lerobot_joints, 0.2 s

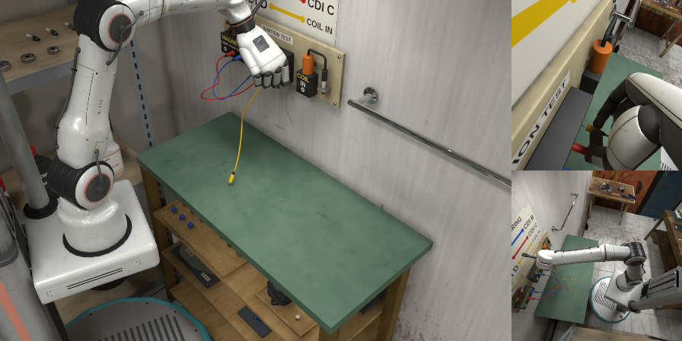R joints -28 19 85 -52 83 95, 661 220 285, 21 29 -93, 25 -94 -24, 0, tips 24 53 154, 26 78 157, 9 64 89, -15 61 80, -32 60 72. Torso joints 491. Base. Camera 67 -999 1049, 31 71 -63, 91 -41 -2
{"j1.pos": -28.2, "j2.pos": 19.3, "j3.pos": 85.3, "j4.pos": -51.7, "j5.pos": 83.1, "j6.pos": 95.0, "grip.pos": 0, "thumb_x.pos": 24.1, "thumb_y.pos": 52.9, "thumb_z.pos": 154.4, "index_x.pos": 26.0, "index_y.pos": 77.5, "index_z.pos": 157.3, "middle_x.pos": 9.2, "middle_y.pos": 64.3, "middle_z.pos": 89.3, "ring_x.pos": -14.7, "ring_y.pos": 61.0, "ring_z.pos": 79.6, "little_x.pos": -31.7, "little_y.pos": 59.8, "little_z.pos": 72.3, "t1.pos": 490.5, "forward.pos": 0.0, "left.pos": 0.0, "turn_left.pos": 0.0}

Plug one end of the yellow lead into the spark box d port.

{"j1.pos": -28.2, "j2.pos": 19.3, "j3.pos": 85.3, "j4.pos": -51.7, "j5.pos": 82.9, "j6.pos": 95.1, "grip.pos": 0, "thumb_x.pos": 28.9, "thumb_y.pos": 79.4, "thumb_z.pos": 138.5, "index_x.pos": 32.1, "index_y.pos": 52.3, "index_z.pos": 139.8, "middle_x.pos": 9.1, "middle_y.pos": 63.9, "middle_z.pos": 89.6, "ring_x.pos": -15.0, "ring_y.pos": 61.3, "ring_z.pos": 79.3, "little_x.pos": -30.7, "little_y.pos": 59.0, "little_z.pos": 72.9, "t1.pos": 490.6, "forward.pos": 0.0, "left.pos": 0.0, "turn_left.pos": 0.0}
